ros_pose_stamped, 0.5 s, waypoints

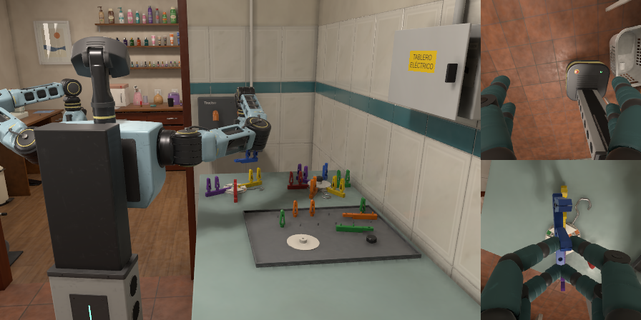R 554 -371 182, 0 2 -100, -79 -61 -1, 5, tips 19 -6 128, 19 15 132, -19 5 127, -19 -5 127. L 407 283 225, 0 0 -100, 0 -100 0, 112, tips 19 66 131, 19 -66 131, -19 -66 131, -19 66 131. Base. Camera -996 -483 582, 96 8 -28, 8 -100 -1
right_pose: {position: {x: 0.5540, y: -0.3709, z: 0.1822}, orientation: {x: -0.897, y: 0.442, z: 0.003, w: 0.009}}
right_gripper: {position: 0.0049}
right_thumb: {thumb_x: 0.0189, thumb_y: -0.0063, thumb_z: 0.1285}
right_index: {index_x: 0.0186, index_y: 0.0148, index_z: 0.1316}
right_middle: {middle_x: -0.0186, middle_y: 0.0049, middle_z: 0.1274}
right_ring: {ring_x: -0.0186, ring_y: -0.0048, ring_z: 0.1274}
left_pose: {position: {x: 0.4071, y: 0.2835, z: 0.2252}, orientation: {x: 1.000, y: 0.000, z: -0.001, w: 0.001}}
left_gripper: {position: 0.1117}
left_thumb: {thumb_x: 0.0186, thumb_y: 0.0661, thumb_z: 0.1310}
left_index: {index_x: 0.0186, index_y: -0.0661, index_z: 0.1310}
left_middle: {middle_x: -0.0186, middle_y: -0.0661, middle_z: 0.1310}
left_ring: {ring_x: -0.0186, ring_y: 0.0661, ring_z: 0.1310}
base: {forward: 0.0000, left: 0.0000, turn_left: 0.000}

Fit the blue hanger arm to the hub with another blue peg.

right_pose: {position: {x: 0.5417, y: -0.3456, z: 0.1810}, orientation: {x: -0.997, y: 0.076, z: -0.026, w: 0.011}}
right_gripper: {position: 0.0000}
right_thumb: {thumb_x: 0.0188, thumb_y: 0.0137, thumb_z: 0.1165}
right_index: {index_x: 0.0186, index_y: -0.0242, index_z: 0.1065}
right_middle: {middle_x: -0.0186, middle_y: -0.0207, middle_z: 0.1094}
right_ring: {ring_x: -0.0186, ring_y: 0.0217, ring_z: 0.1089}
left_pose: {position: {x: 0.4068, y: 0.2835, z: 0.2253}, orientation: {x: 1.000, y: 0.000, z: 0.000, w: 0.001}}
